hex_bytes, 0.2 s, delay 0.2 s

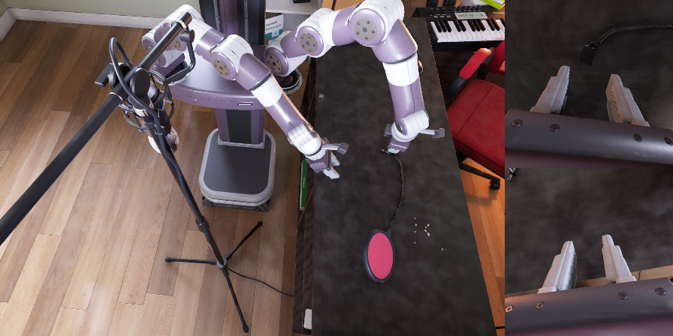R 262 898 461, 59 80 -9, -15 0 -99, 36. L 460 849 537, 26 92 30, -33 38 -86, 50. Camera 1730, -1 89 46, 100 1 0

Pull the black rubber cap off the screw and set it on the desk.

8028028058008008009EA805803803800800800773
